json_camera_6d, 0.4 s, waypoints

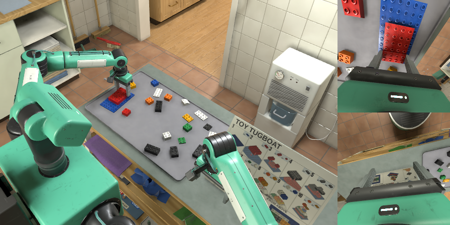R 136 238 1025, -1 69 72, -69 -52 50, 110. L -236 -111 1663, -1 69 72, -81 -42 40, 63. Base. Camera 1158, 1 -69 -72
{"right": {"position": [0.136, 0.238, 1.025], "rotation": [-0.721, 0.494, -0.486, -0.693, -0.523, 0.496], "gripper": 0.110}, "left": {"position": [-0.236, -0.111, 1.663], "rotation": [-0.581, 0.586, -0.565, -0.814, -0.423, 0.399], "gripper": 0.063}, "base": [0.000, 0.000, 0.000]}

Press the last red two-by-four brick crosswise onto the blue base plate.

{"right": {"position": [0.137, 0.237, 1.026], "rotation": [-0.721, 0.494, -0.486, -0.693, -0.523, 0.496], "gripper": 0.110}, "left": {"position": [-0.236, -0.100, 1.673], "rotation": [-0.589, 0.577, -0.566, -0.808, -0.426, 0.407], "gripper": 0.051}, "base": [0.000, 0.000, 0.000]}
